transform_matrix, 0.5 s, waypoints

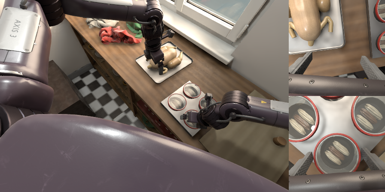R 380 -149 50, 27 7 -96, 24 -97 0, 110. L 562 118 160, 12 -12 -99, -73 -68 0, 110. Base. Camera 117 21 660, 44 16 -89, 34 -94 0
right matrix: 0.934 0.239 0.266 0.380 0.229 -0.971 0.066 -0.149 0.274 -0.001 -0.962 0.050; gripper: 0.110
left matrix: 0.673 -0.730 0.118 0.562 -0.720 -0.683 -0.123 0.118 0.170 -0.002 -0.985 0.160; gripper: 0.110
base: 0.000 0.000 0.000

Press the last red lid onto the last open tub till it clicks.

right matrix: 0.934 0.236 0.269 0.396 0.227 -0.972 0.067 -0.165 0.277 -0.001 -0.961 0.140
left matrix: 0.667 -0.736 0.118 0.562 -0.725 -0.677 -0.125 0.118 0.172 -0.002 -0.985 0.161
